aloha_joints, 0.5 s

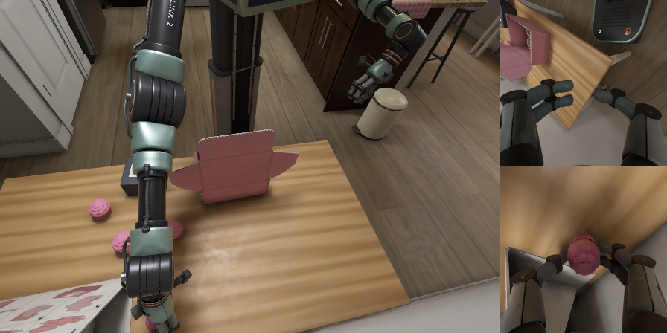R joints 30 31 34 17 -61 -33, 510 -595 820, 9 -23 -97, 98 20 4, 42, tips 0 -30 145, 12 29 146, -12 29 146. L joints -25 46 125 73 -77 -69, 304 221 976, 1 -58 -82, -1 82 -58, 26, tips 0 22 129, 12 -21 130, -12 -21 130. Torso joints 851. Base. Camera 650 -478 1506, -46 37 -81, 55 83 6
[-0.432, 0.802, 2.179, 1.278, -1.340, -1.203, 0.21, 0.000, 0.022, 0.129, 0.012, -0.021, 0.130, -0.012, -0.021, 0.130, 0.529, 0.533, 0.602, 0.291, -1.062, -0.577, 0.33, 0.000, -0.030, 0.145, 0.012, 0.029, 0.146, -0.012, 0.029, 0.146, 0.851, 0.000, 0.000, 0.000]

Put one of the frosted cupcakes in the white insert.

[-0.433, 0.803, 2.180, 1.278, -1.339, -1.203, 0.21, 0.000, 0.022, 0.130, 0.012, -0.021, 0.130, -0.012, -0.021, 0.130, 0.380, 0.614, 0.967, 0.366, -1.282, -0.499, 0.21, 0.000, -0.021, 0.142, 0.012, 0.021, 0.144, -0.012, 0.021, 0.144, 0.851, 0.000, 0.000, 0.000]
